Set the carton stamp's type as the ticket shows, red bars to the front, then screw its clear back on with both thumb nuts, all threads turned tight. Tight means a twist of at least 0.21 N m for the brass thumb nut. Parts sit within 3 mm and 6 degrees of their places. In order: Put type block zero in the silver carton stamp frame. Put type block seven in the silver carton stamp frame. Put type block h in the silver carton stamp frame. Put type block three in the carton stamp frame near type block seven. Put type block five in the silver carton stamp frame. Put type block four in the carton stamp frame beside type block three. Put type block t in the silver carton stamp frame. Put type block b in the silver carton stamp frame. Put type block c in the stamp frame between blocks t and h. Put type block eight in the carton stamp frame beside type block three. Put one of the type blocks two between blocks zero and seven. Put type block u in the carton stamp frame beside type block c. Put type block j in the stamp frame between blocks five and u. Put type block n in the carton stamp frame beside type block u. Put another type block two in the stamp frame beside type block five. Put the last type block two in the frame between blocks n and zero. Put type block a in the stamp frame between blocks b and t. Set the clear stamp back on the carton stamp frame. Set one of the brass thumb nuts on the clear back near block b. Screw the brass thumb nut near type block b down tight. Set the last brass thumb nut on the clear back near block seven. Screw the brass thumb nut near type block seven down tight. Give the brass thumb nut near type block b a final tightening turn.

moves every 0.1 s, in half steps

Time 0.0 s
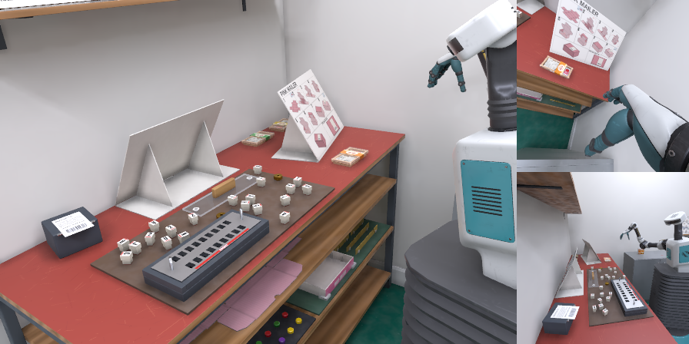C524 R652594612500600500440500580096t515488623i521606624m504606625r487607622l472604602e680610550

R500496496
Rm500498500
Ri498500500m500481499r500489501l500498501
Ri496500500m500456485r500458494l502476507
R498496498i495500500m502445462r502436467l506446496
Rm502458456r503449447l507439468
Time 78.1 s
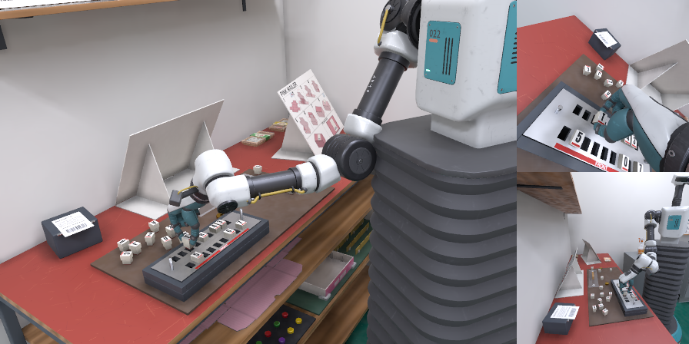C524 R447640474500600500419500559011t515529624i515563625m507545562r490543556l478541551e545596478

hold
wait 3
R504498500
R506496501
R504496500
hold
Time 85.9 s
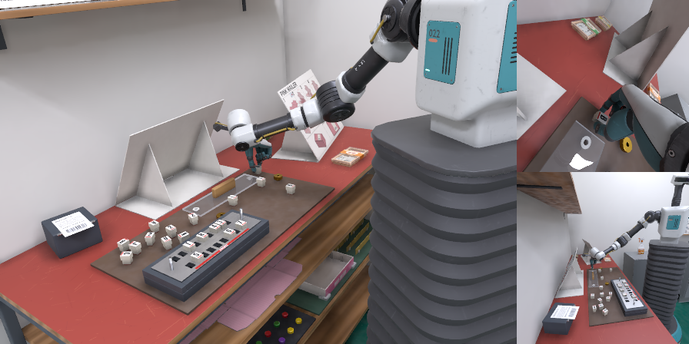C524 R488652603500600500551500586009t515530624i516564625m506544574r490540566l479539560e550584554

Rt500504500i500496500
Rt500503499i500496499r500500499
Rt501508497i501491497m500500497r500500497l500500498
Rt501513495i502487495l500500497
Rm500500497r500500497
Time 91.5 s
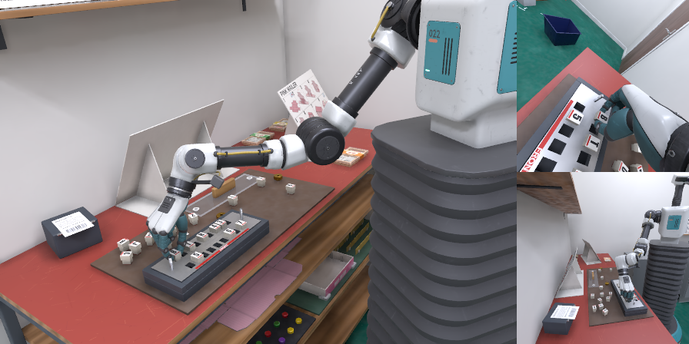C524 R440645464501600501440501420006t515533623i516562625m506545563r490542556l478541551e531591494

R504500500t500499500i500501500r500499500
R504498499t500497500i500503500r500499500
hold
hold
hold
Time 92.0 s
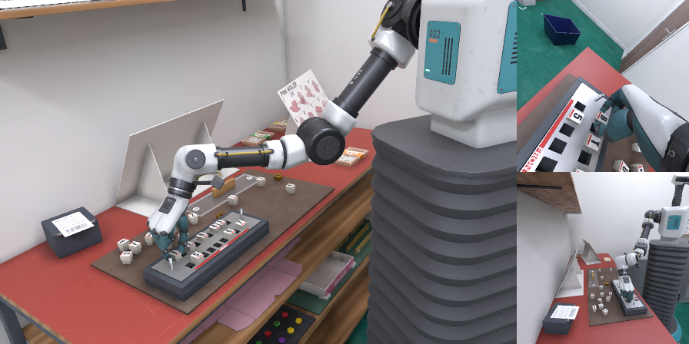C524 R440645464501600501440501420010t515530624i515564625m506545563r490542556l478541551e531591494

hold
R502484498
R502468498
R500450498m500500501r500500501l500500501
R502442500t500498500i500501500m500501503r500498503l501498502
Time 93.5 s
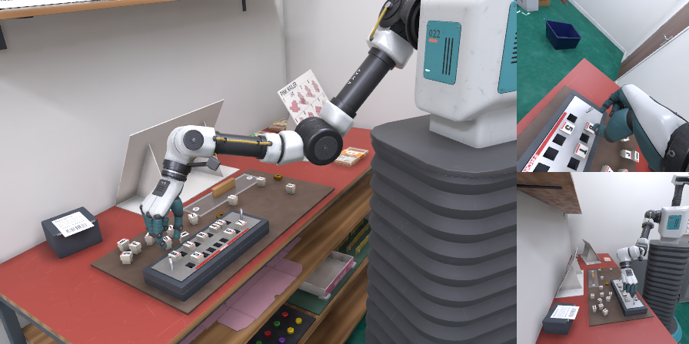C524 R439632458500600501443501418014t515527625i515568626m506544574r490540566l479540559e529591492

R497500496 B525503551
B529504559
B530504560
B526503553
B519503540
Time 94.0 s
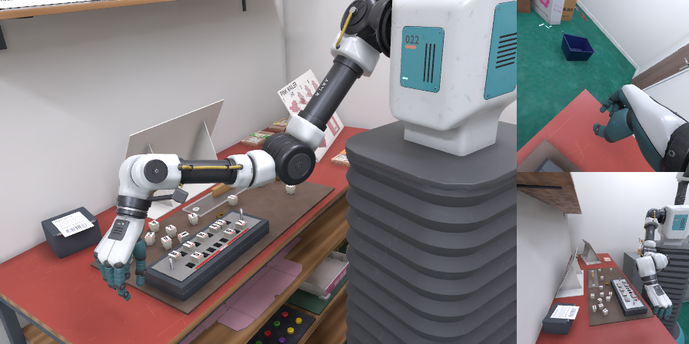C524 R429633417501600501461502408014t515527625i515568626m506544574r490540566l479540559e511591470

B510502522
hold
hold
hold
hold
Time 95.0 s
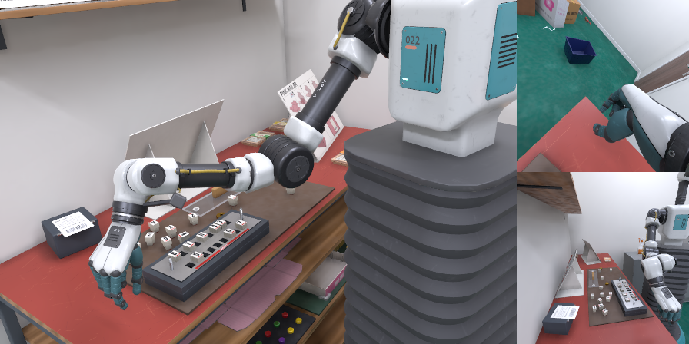C524 R429633413501600501463501407014t515527625i515568626m506544574r490540566l479540559e509591466

hold
R493498527501516504500t500494500i499505500
R481498558503534506500
R470504593505554509500
R464510610507566511500
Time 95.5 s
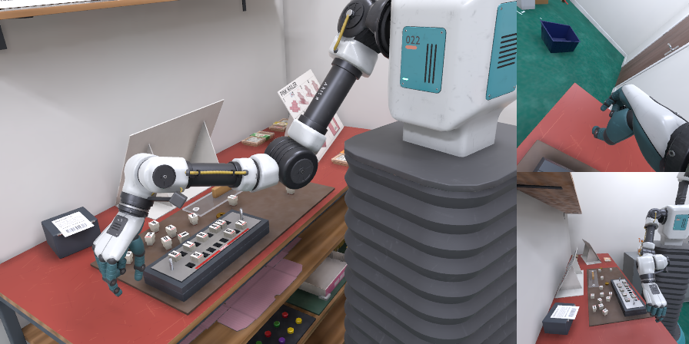C524 R425633427497600504439501421022t515521625i515572626m506544574r490540566l479540559e512595472

R458516624511572511500
R456516623513574512500
R454516623515576510500
R456518622515574508500
R457518618515570506500
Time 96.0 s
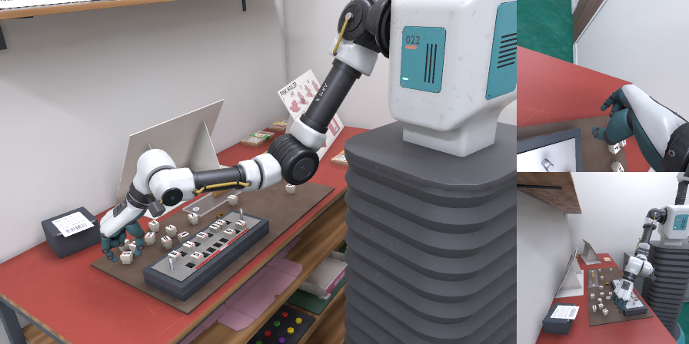C524 R413639460496598518403501474022t515521625i515573626m506544574r490540566l479540559e514598484

R458518608515566506500
R467516585512552503500
R481514556508536501500
R490506531506520501500
R497500512
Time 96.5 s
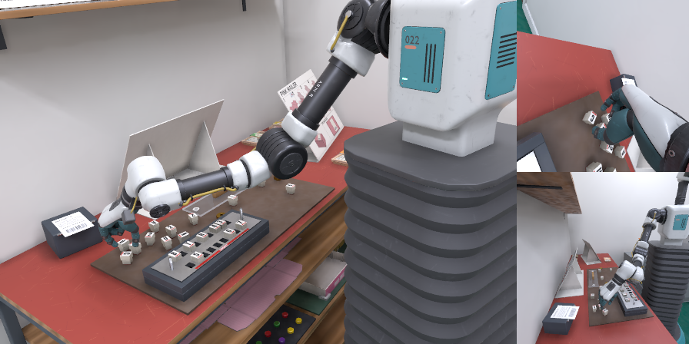C524 R407643477502597525400500509022t515521625i515573626m506544574r490540566l479540559e508594484

hold
R504498500
hold
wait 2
R500510500
R498524500
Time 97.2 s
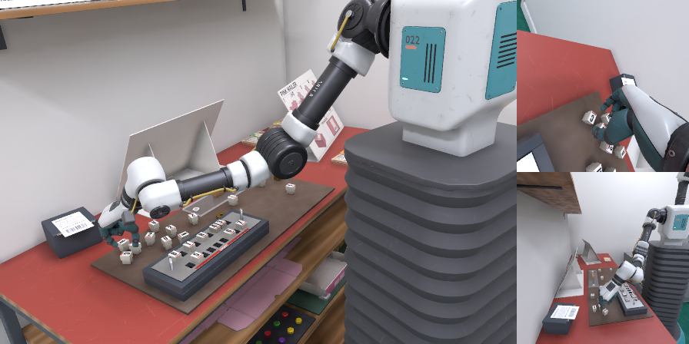C524 R407644477502597526400500509022t515521625i515573626m506544574r490540566l479540559e507593484

R498534500
R500532498500502500500t500507500i500493500
R502524498
R504512499i500492500
R504504500t500505500
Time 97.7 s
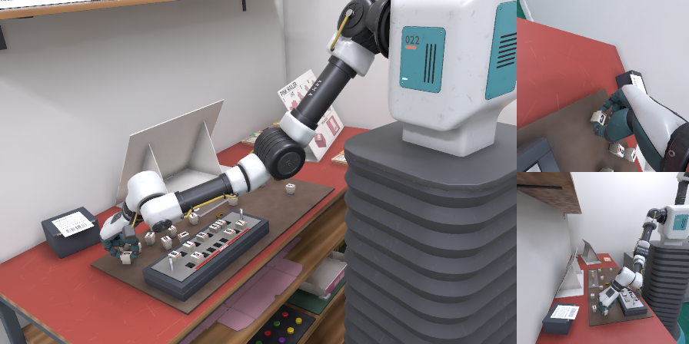C524 R406651477503597526400500510013t515527625i515566626m506544574r490540566l479540559e506592482

Rt501505499i501493498
Rt501510497i502488496m500500497r500500497l500500498
Rt501513496i502485495
Rt501514496m500500497r500500497l500500497
Rt501515496m500500497r500500497
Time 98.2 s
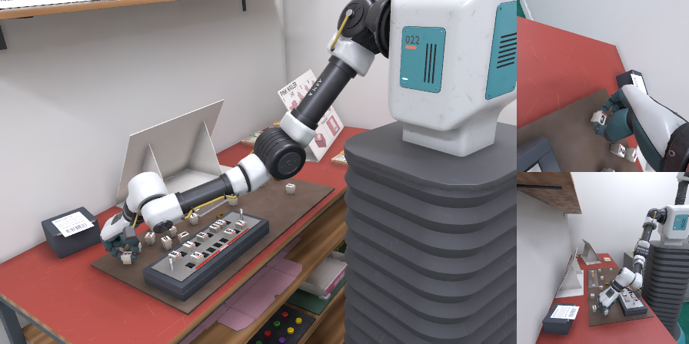C524 R406652477503597526400500510010t515528624i515563625m506544571r490540563l479540556e506592482

Ri502486496m500500497l501501498
Rm500500497r500500497l501501498
hold
R502486500m500500497r500500497l500500498
R502470498
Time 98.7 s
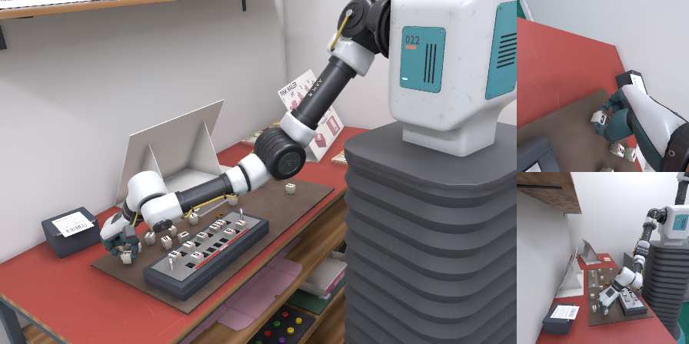C524 R406650477503597526400500510010t515529624i515563625m507544567r491540559l479541553e506593482

R510460499500488500500m500500497r500501498l500500498
R522464501500470500500
R538468505500446500500m500500497r499501499l500501498
R550472506500426500500
R558474505500412500500m500501498r499501499
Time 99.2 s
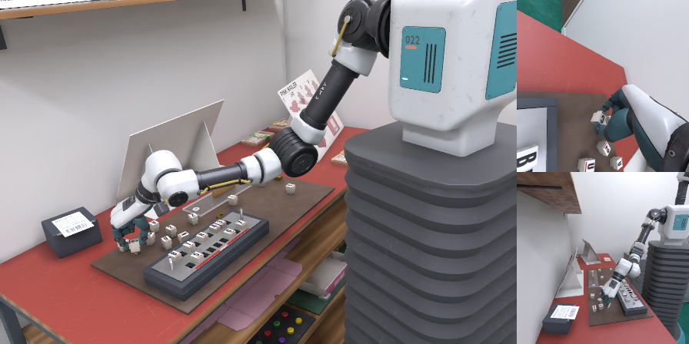C524 R414643478492596525405500468010t515529624i515563625m507544563r490541557l478541551e515598496

R560476504500408500500
R560478504498404500500
R560478504498404498500r500501499
R560480504498406498500
R558482505498408498500
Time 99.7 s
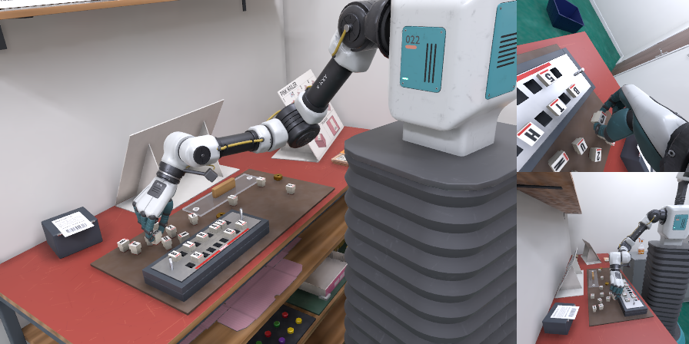C524 R428638478476596511460501408010t515529624i515563625m507545562r490543556l478542551e520591526

R558484505498408498500
R556484507498408498500
R554486505498406498500
R554486507498406498500
R552488505498408498500
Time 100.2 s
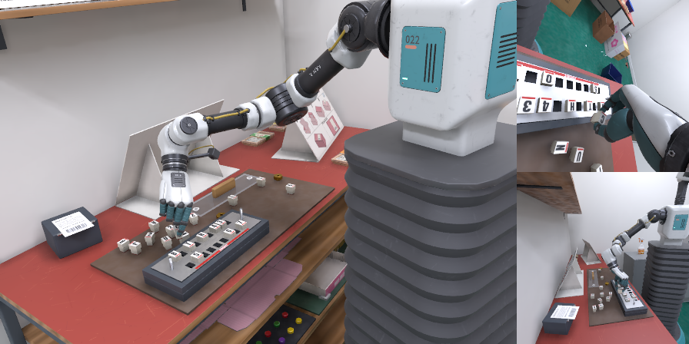C524 R443636479475596490541501409010t515529624i515563625m507545562r490543556l478542551e514579537

R550490506498412498500
R540496503500428498500
R530502502500448498500
R518506502500468498500
R510504501500484498500
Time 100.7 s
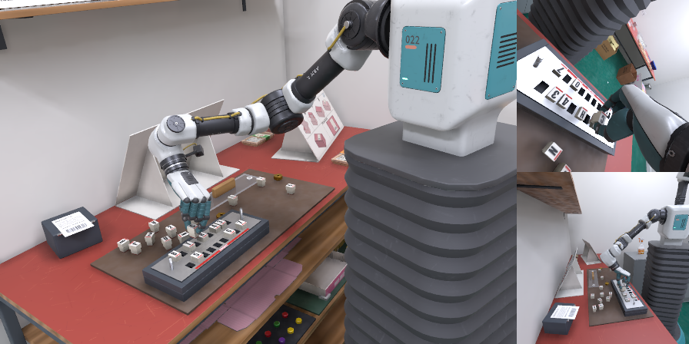C524 R451636479484596479580500440010t515529624i515563625m507545562r490543556l478542551e511582530

R504500500502494498500
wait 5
R502498498
hold
hold
R500496498
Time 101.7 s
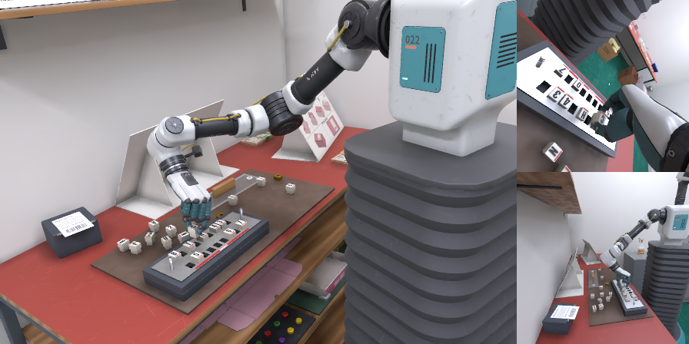C524 R451636479485597479580500441010t515529624i515563625m507545562r490543556l478542551e510582528

hold
hold
R502500498500500502500
R500504498
R500506498502500502500
R500506498
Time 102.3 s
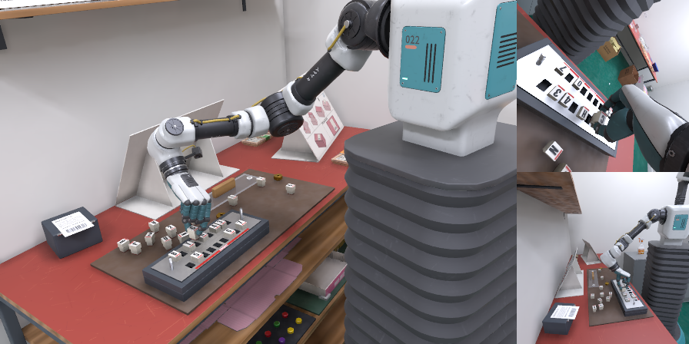C524 R451638479484597480580501441010t515529624i515563625m507545562r490543556l478542551e510583527

R502506498
R502508498
R502508498t502515496i502487496
R502508498
R502506498
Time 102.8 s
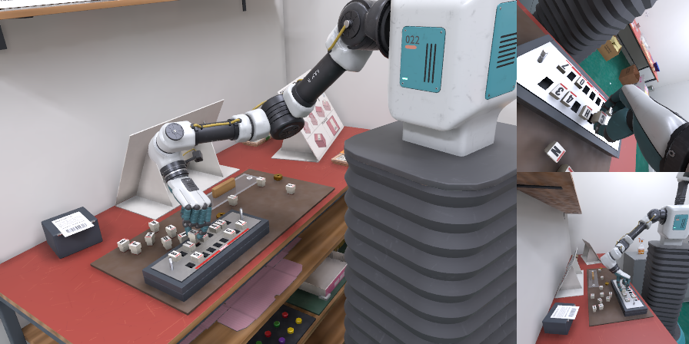C524 R451640479483597480580501441010t515529624i515563625m507545562r490543556l478542551e511584526

R502506498
R502508498
R502508500
R502508498
R502506498
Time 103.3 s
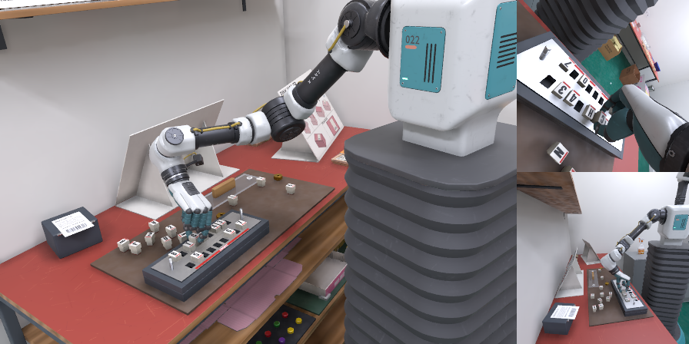C524 R451643479483597480580501441010t515529624i515563625m507545562r490543556l478542551e511586524

R502508498
R502508500
R500506498t501507498i501493498
Rt500499500i500499500
R502496498t500498500i500502500
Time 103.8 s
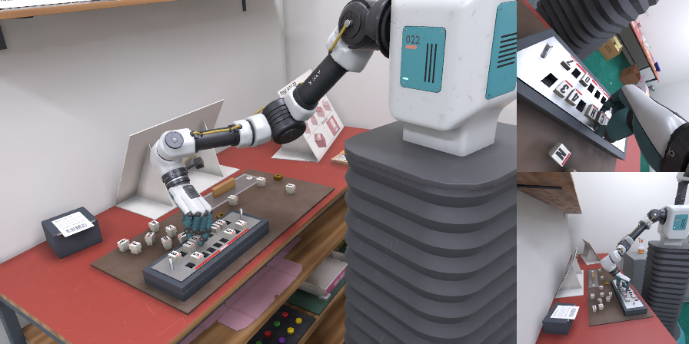C524 R451645479483597480581501441012t515527624i515563625m507545562r490543556l478542551e511586523

Rt500496500i500505500
Rt500496500i500507500m500500502r500499502l500499501
Rm500498507r500497503l500498505
Rt500499500i500503500m500499508r500498506l500499504
Rm500499507r500499504l500499503
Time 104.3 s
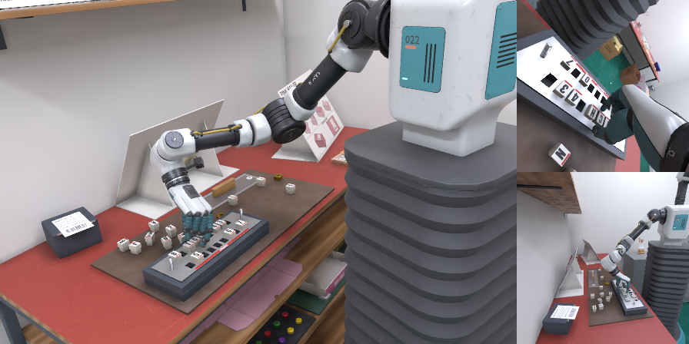C524 R451645479483597480580501441019t515523624i515571625m507543568r490540559l478540554e511586524

R500488498m500500505r500500503l501499504
R500470498r500500502l501499504
R492462501500510500500t500498500i500502500r500500502l501500504
R473474509500528500500m499500502r500500502
R448488514500548500500t500498500r500500502
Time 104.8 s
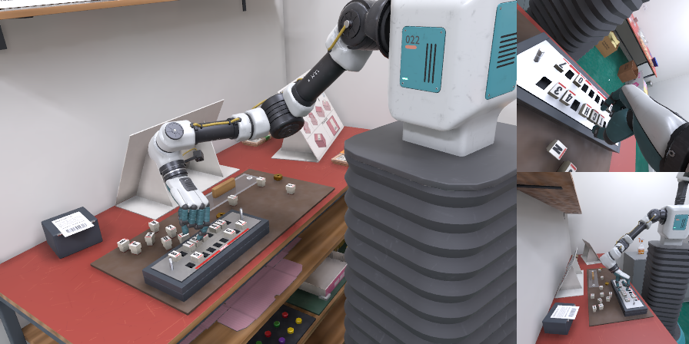C524 R448640480482597482575502434021t515522624i515572625m507543573r490540564l479539559e510583527

R425494517498568500500r500500502
R409498521498582500500
R402500522500588502500
R402502522500588502500
R404502522500586502500
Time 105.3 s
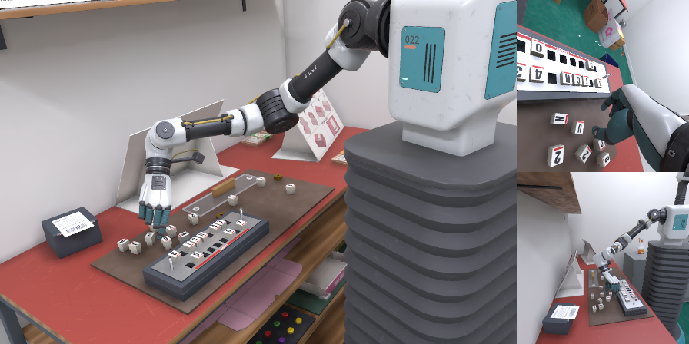C524 R425640486475597497516501401022t515521624i515573625m506543574r490540566l479539560e508581527

R404504522500588502500
R407504521500586502500
R421506516502572502500
R440506511501552504500
R465504506501534504500
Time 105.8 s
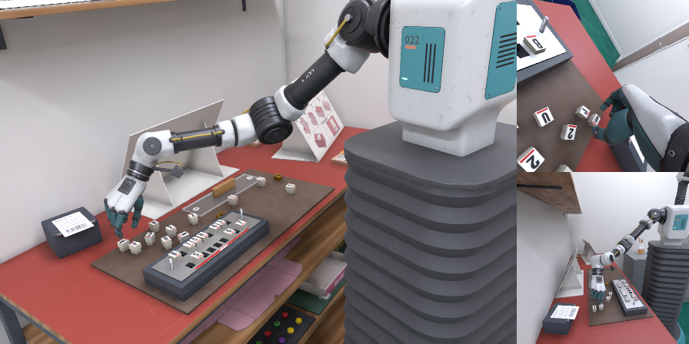C524 R404642492478597512451500413022t515521624i515573625m506543574r490540566l479539560e503583515

R484500502502518502500
hold
R502496500
hold
hold
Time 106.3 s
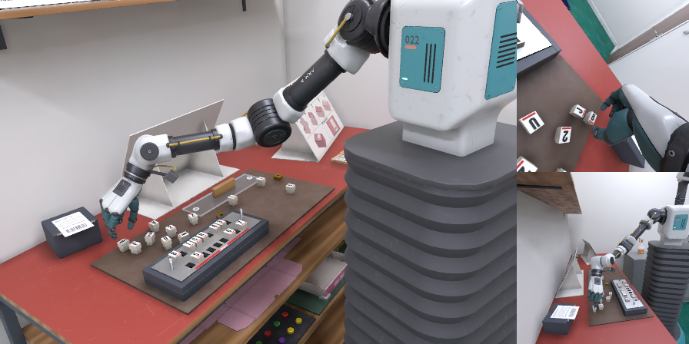C524 R401643493479597515445500417022t515521624i515573625m506543574r490540566l479539560e502584513

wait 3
R504496499
hold
hold
R500510498
R498526498
R499534496
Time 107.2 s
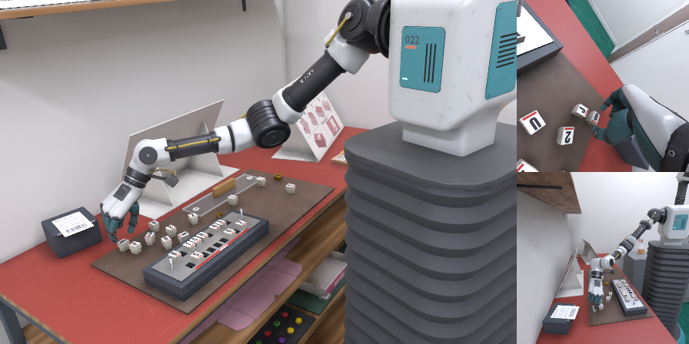C524 R401647493479597515445500417022t515521624i515573625m506543574r490540566l479539560e501584511

R500532496t500505500i500494500
R502524498i500490500
R504512500t500505500i500495500
R504502500t500504500i500495500
Rt500504500i500497500
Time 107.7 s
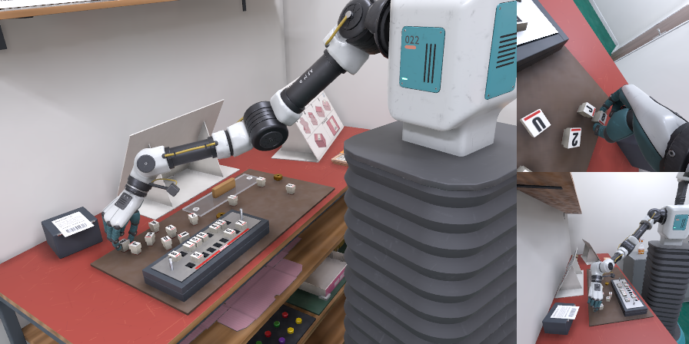C524 R401652492479597515445500417012t515527624i515566626m506543574r490540566l479539560e500584507

R504496499t500504500
Rt500504499i500495498m500500499l500500499
Rt500508498i501490497m500500497r500501498l500500497
Rt501513496i502485495r500500497
Ri502487496m500500497
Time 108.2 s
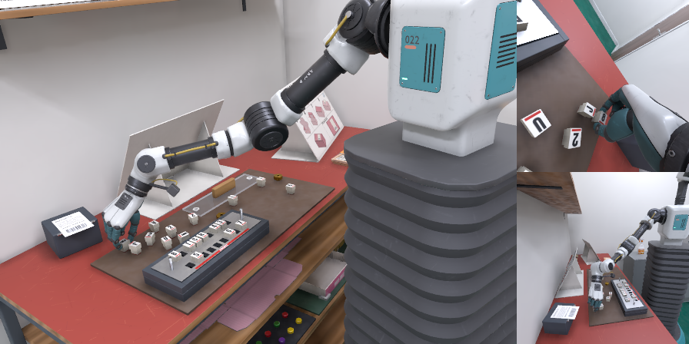C524 R401652492479597515445501417010t515529624i515564625m506543572r490540563l479539557e500584507

Rt501515496i502486496m500500497r500500497l501501498
Rm500500497r500500497l501501498
R502486498t501514496m500500497l501501498
R502468498m500500497r500500497l500500498
R514454504500508500500
R533448506500520500500t502514496m500500497r500501497l500500498
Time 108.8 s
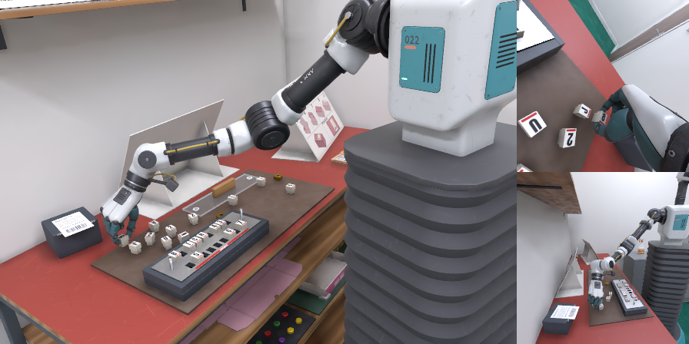C524 R401647492479597515443501418010t515529624i515564625m506544567r490540559l479540554e502585510

R547446508500530500500
R560450507500538500500m500500497r500501498l500501498
R569460509500546500500
R578470508500552500500
R581472510500556500500t501514496m500501499r499501499l500501499
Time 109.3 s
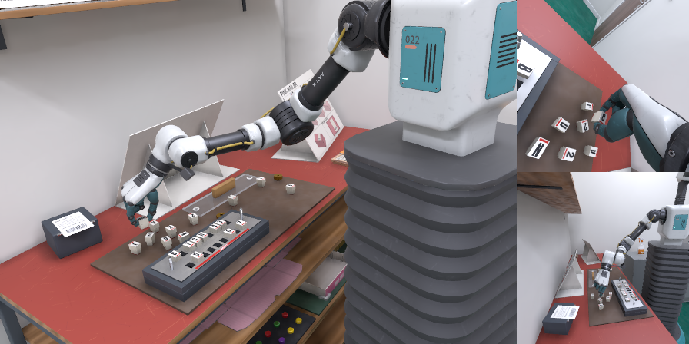C524 R417636495485596522418500443010t515529624i515564625m506544564r490541557l478541552e518589527

R591472511500566500500
R603472515500574500500
R615476518500582498500
R622482521502588498500
R624492522502590498500
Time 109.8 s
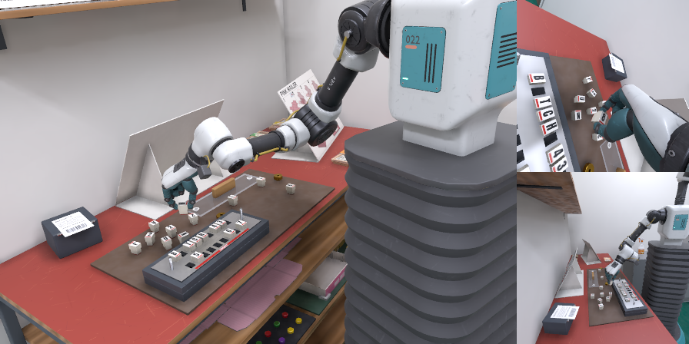C524 R445630499501597525400500506010t515529624i515564625m506545563r490542556l478542551e534594531

R623500519502588498500
R601518517502572496500
R575538511502552496500
R543548507500530496500
R518544502500514498500
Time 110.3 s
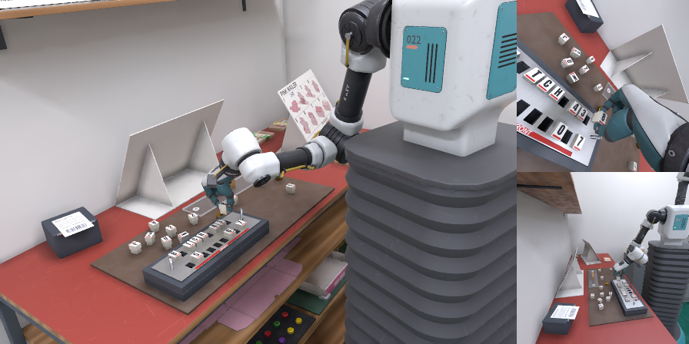C524 R468636503515597521418500558010t515529624i515564625m506545563r490542556l478542551e549602521

R502528498
R500514496
hold
hold
hold
hold
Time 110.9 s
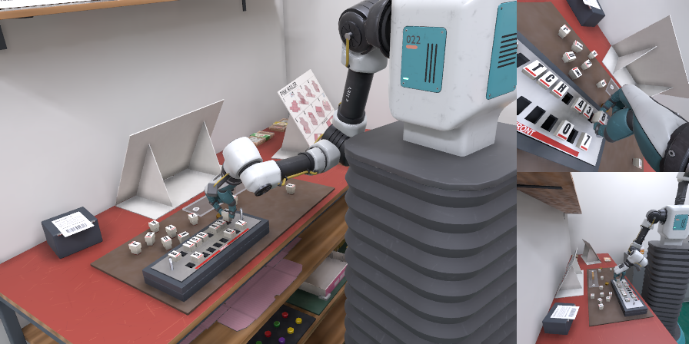C524 R468641503516597521419500559010t515529624i515564625m506545563r490542556l478542551e550603519

hold
R498498498
hold
R499498496
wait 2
R500498498
R498498498500500498500
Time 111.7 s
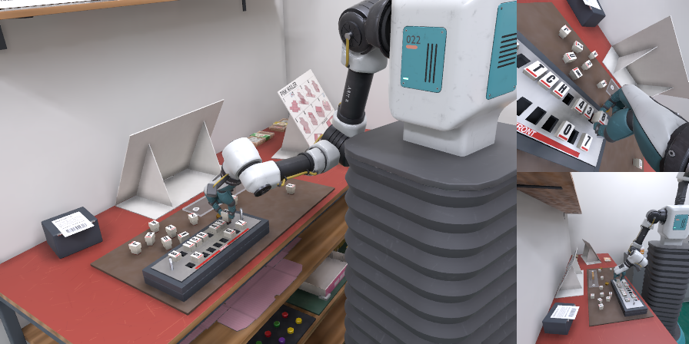C524 R468641503516597521419500559010t515529624i515564625m506545563r490542556l478542551e550603519

R496500498
R496500498498502498500
R498504498
R498506498
R500508496
